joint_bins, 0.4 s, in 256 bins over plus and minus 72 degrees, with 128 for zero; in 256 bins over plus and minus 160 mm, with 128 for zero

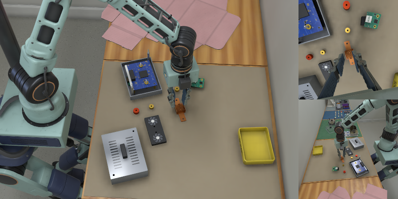R joints -41 23 -40 113 20 50 -117, 459 59 53, 0 0 -100, 95 30 0, 28. Torso joints 238. Base. Camera 417 -712 1176, -4 56 -82, 100 6 -1

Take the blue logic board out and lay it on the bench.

105 106 126 145 110 126 158 46 128 128 128 128
